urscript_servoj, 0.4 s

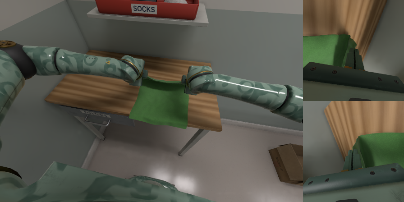R joints 83 27 -90 104 56 -93 22, 601 -83 899, 72 1 -69, -69 0 -72, 2. L joints 94 38 -102 109 56 -81 21, 600 152 900, 71 0 -71, 71 0 71, 2. Torso joints 276. Base. Head 11 54. Camera 163 15 1301, 57 12 -81, 20 -98 0
servoj([1.4556, 0.4770, -1.5726, 1.8182, 0.9722, -1.6196, 0.3804]) # right
rq_move(251) # right
servoj([1.6324, 0.6629, -1.7837, 1.9087, 0.9765, -1.4171, 0.3705]) # left
rq_move(251) # left
set_torso([0.276])
set_base([0.000, 0.000, 0.0000])
set_head([0.1994, 0.9487])

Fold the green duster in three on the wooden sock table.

servoj([1.4080, 0.4950, -1.6301, 1.9199, 0.9260, -1.6865, 0.5016]) # right
rq_move(247) # right
servoj([1.5663, 0.6908, -1.8102, 2.0126, 0.9053, -1.4850, 0.4791]) # left
rq_move(247) # left
set_torso([0.275])
set_base([0.000, 0.000, 0.0001])
